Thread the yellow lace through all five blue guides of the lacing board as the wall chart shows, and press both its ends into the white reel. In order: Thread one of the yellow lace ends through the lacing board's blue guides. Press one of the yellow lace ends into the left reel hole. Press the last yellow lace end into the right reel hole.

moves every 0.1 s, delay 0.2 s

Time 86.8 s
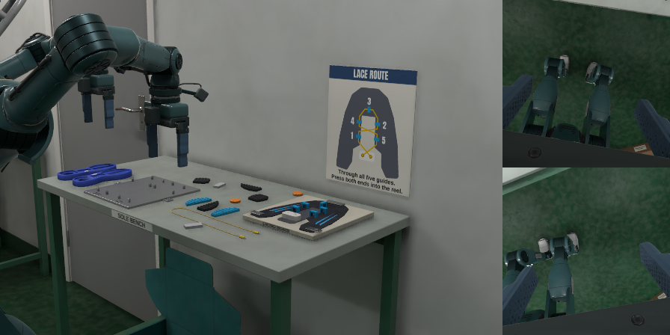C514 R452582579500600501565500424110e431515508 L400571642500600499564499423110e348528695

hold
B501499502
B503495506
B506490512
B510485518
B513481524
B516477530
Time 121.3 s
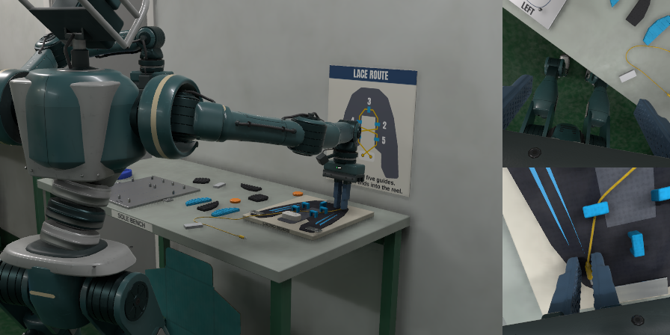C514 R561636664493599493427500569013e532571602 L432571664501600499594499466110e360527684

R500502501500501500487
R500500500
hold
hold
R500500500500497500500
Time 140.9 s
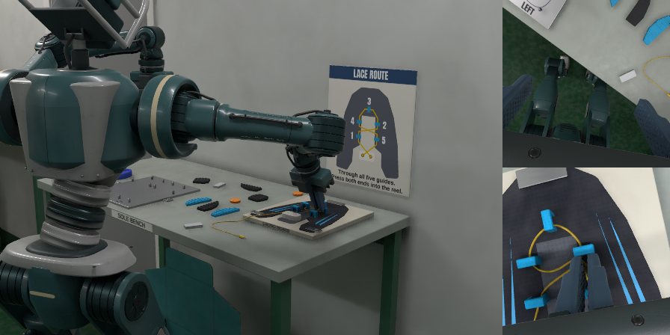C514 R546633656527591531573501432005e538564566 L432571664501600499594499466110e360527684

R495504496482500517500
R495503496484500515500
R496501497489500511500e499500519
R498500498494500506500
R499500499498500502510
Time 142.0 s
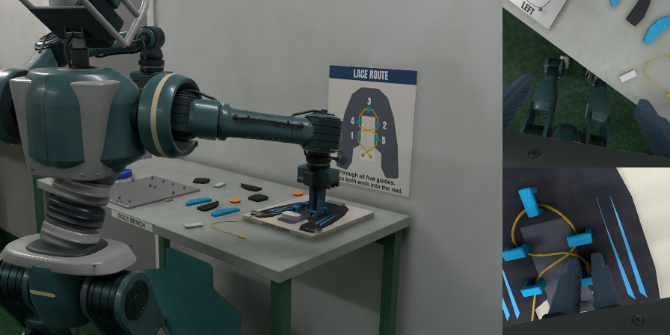C514 R544635654499600501573502431012e538566579 L432572664501600499594499466110e360527684

R500497500
hold
hold
hold
R495501495
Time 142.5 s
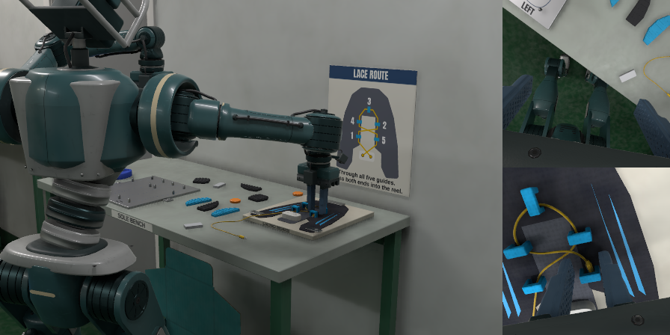C514 R544634654499600501573502431028e538565579 L432571664501600499594499466110e360527684

R490501489
R488501486
R488501487
R492501492
hold
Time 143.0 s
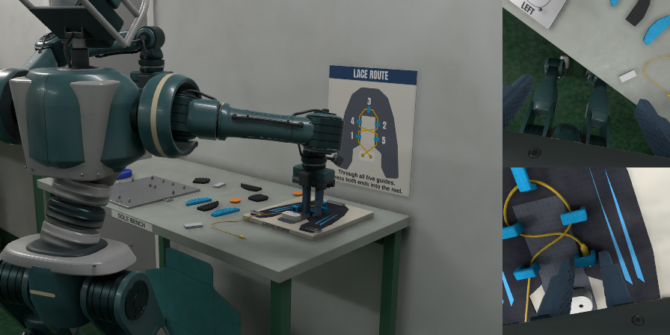C514 R540635649499600502573502431028e538565575 L432571664501600499594499466110e360527684

hold
hold
R501503499499500500494
R502505499499500499485
R502504499
R501501500500500500500
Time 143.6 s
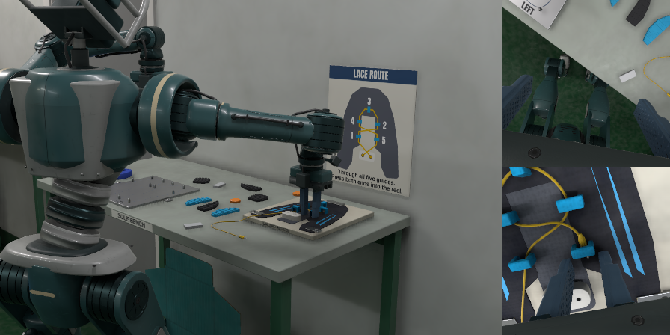C514 R538635648499600501573501431024e538564574 L432571664501600499594499466110e360527684

R500500500
R500500500500500500487
hold
hold
hold
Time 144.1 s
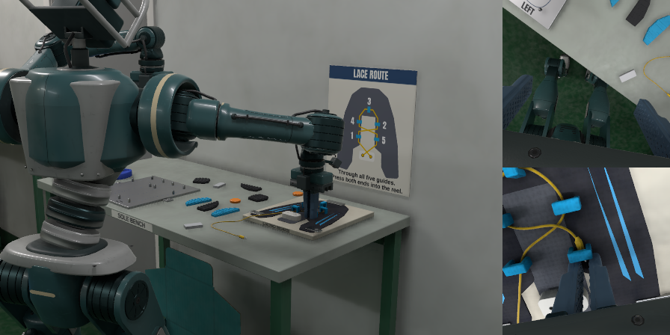C514 R539636647500600500573500431004e538565574 L432571664501600499594499466110e360527684

R499500500500500501500
R497498499496500504500
R495496497491500508500
R495495496486500513500
R495494496482500517500
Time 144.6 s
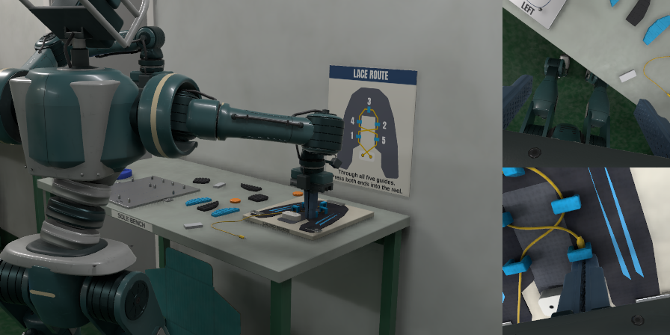C514 R538636647497600498573501431002e538565575 L432571664501600499594499466110e360527684

R496492497482500518500
R496491497484500515500
R495493495493500507500
R494495492503501497500
R501499484511508488500
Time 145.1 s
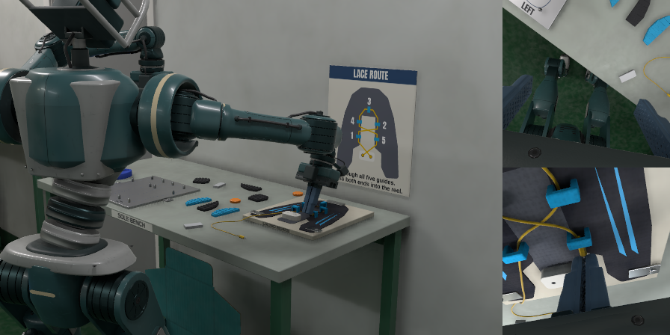C514 R536633645470590469573501431002e536568590 L432572664501600499594499466110e360527684

R508502477515516482500
R511504472514524482500
R510504470511529484500
R511504476507532487500
R510504484503532490500
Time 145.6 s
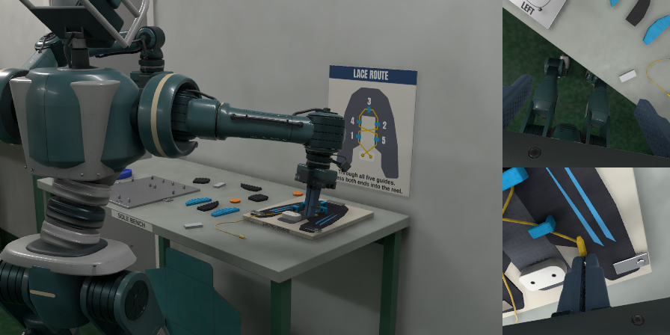C514 R538632636486599491556500417002e538563568 L432571664501600499594499466110e360527684

R503504497501528494500
R494504509500522498500
R487505513500513500500
R485507511
R489506506
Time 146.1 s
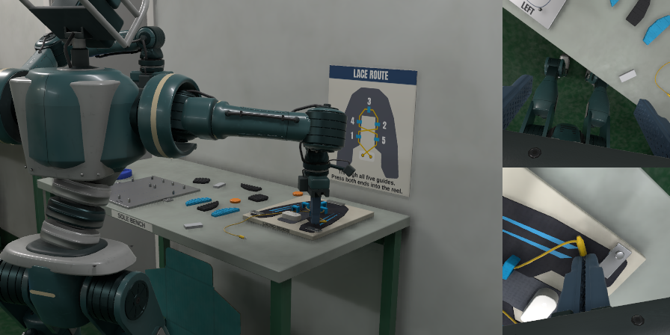C514 R540634631500600501507501400002e537560558 L432571664501600499594499466110e360527684

R494504502500499500511
hold
hold
hold
hold
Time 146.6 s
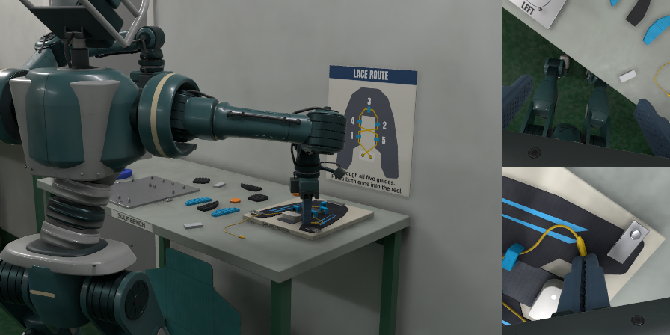C514 R535636634500600501503501400002e537561561 L432571664501600499594499466110e360527684

hold
hold
hold
R501500500500500502500
R503498500499500513500
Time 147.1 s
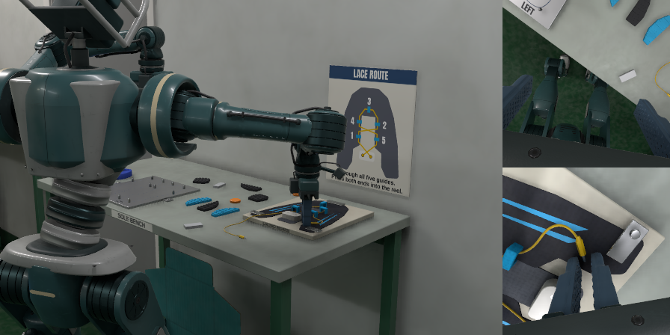C514 R535636634500600501503501400013e537561561 L432571664501600499594499466110e360527684

R506495500499500525509
R507494501500500530500
R507494501500500531500
R507495501500500531500e502510527
R507496501500500530500
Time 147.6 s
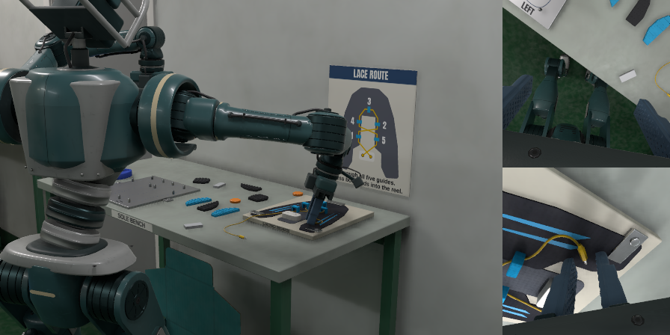C514 R537635634464593499503500400022e538563563 L432571664501600499594499466110e360527684

R507496502500500527500
R506497501499500525500
R505498500499500519500
hold
hold
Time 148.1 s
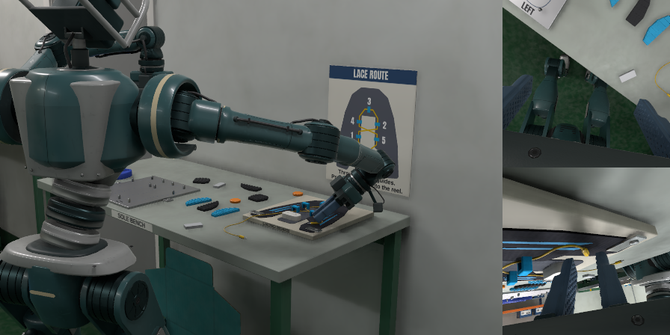C514 R541633634422563498503501400022e537571581 L432571664501600499594499466110e360527684

R500500499500500500500
hold
hold
R498504500499499499491
R495508499499498499500
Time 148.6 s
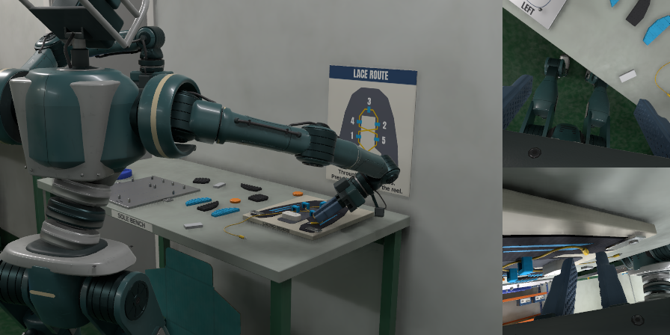C514 R541633634420560498503501400022e536574585 L432571664501600499594499466110e360527684

R496507499
R499503500500499500487
R500501500
hold
hold
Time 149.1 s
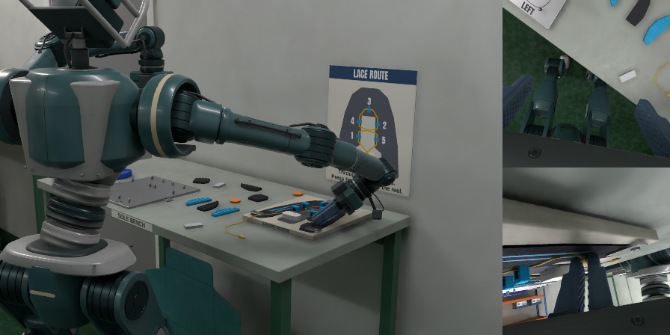C514 R540635634420560495506500400006e535574585 L432571664501600499594499466110e360527684

R500500500500500499500
R500496500500499493500
R499491500501498486500
R496487502502497480500
R493485504502497475500
R491486508502496472500
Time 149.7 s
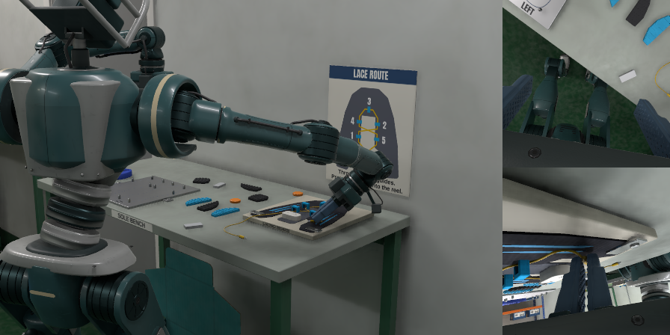C514 R540633634427568494507500400005e537570580 L432572664501600499594499466110e360527684

R488488511503495470500
R485490512504495469500
R484491513505495469500
R484493513505495469500
R484495514505495469500
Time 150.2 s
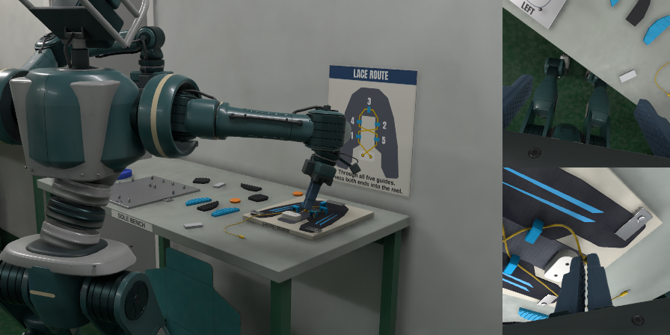C514 R534626638473596496515500401005e538561567 L432572664501600499594499466110e360527684

R483498514506495469500
R484500514507495468500
R488503511507495468500
R492505508508495469500e497512528
R496503505506496478500e498507520
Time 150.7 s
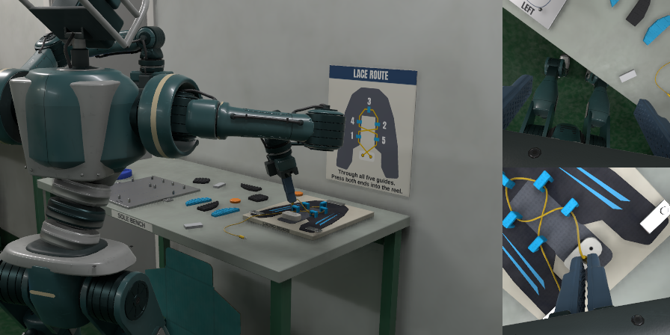C514 R525624646531595507524500403005e538563573 L432571664501600499594499466110e360527684

R498500503503498490500
hold
hold
R501505500
R501508501500500501500
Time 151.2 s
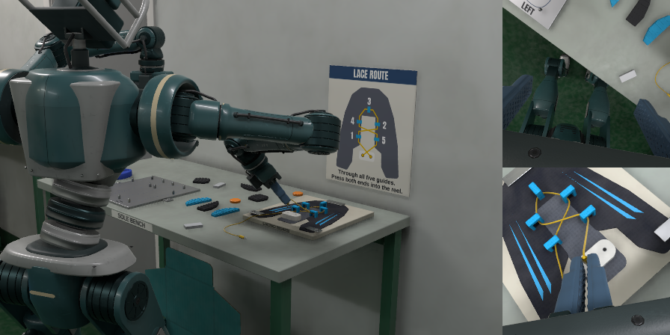C514 R522625648558580517529500404005e538566582 L432571664501600499594499466110e360527684

R500508501
R500507501
R500506500
R500506500
R500507500
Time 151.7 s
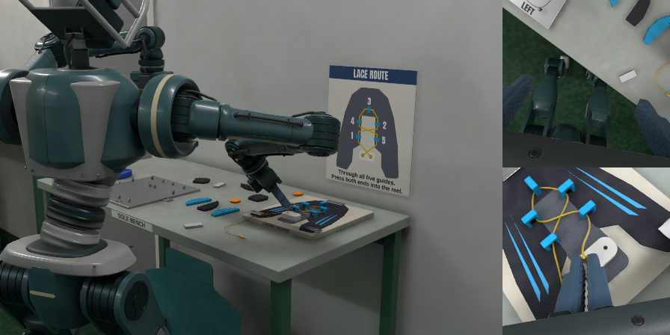C514 R522628648557580517529500404005e537567582 L432571664501600499594499466110e360527684

R500508500
R500510500
R500510500
R500508500
hold
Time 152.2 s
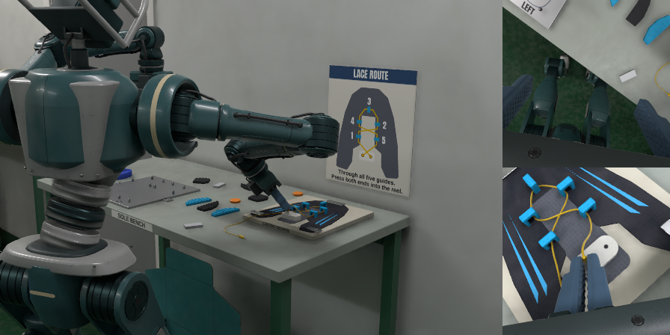C514 R522630648558579518529500404005e537568583 L431571664501600499594499466110e360527684

hold
R500503500
R500500500
R500499500
hold
hold
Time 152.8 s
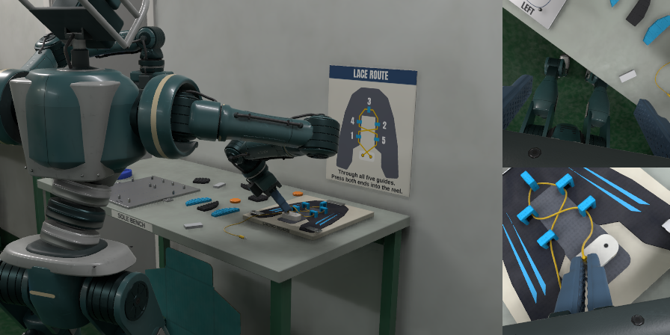C514 R522631648558580517529500404005e537568583 L432572664501600499594499466110e360527684

R500500500500500500510
R499499499500500500508
R495491498
R491482497500499500505
R489485495499493505500
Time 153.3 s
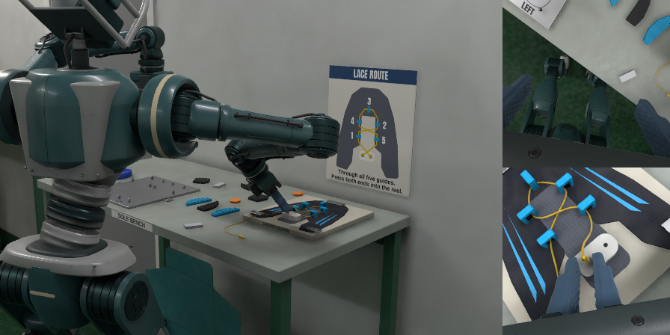C514 R522630648557580517529500404013e537568582 L432571664501600499594499466110e360527684

R489493491496486510500
R487495488492478516500
R482495485488472520500
R480496484486469520500
R480497484484468519500
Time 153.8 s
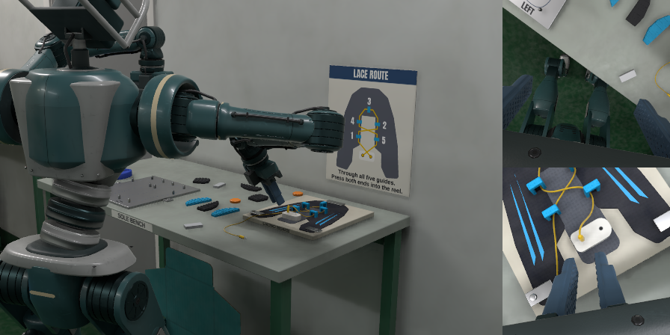C514 R516624643537590522552499415020e538563573 L432571664501600499594499466110e360527684

R480498483481468517500
R480499483479467515500
R480500483478467512500
R480501483477468508500
R481503483475468505500e500504541
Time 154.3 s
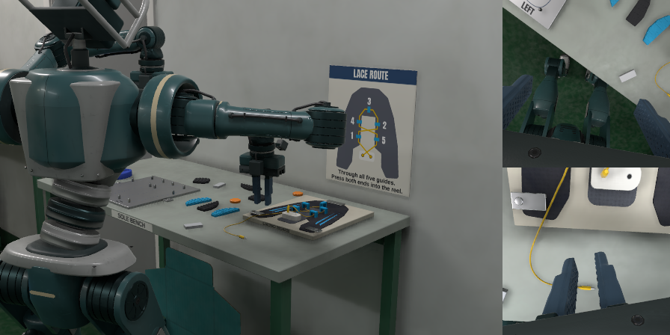C514 R505623634500600499592500460020e538560566 L432571664501600499594499466110e360527684

R482505484475468502500
R483509486475468499500
R484514487475468496500e487511556
R487518489476468493500e481499562
R491520492478468490500e473490567
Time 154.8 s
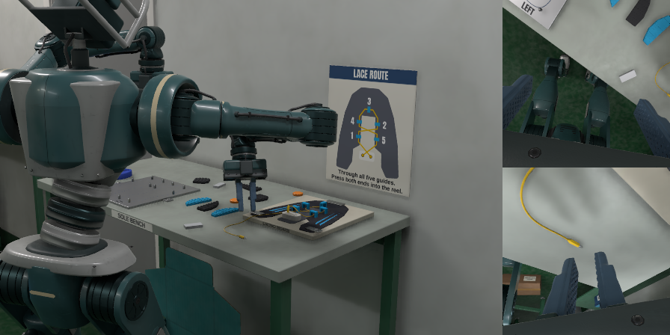C514 R495626625509589456598500520020e537564589 L432571664501600499594499466110e360527684

R495517495479468487500e462488570
R497513497481471486500e459493561
R498506499489482491500e471499536
R499502500e489500512
hold
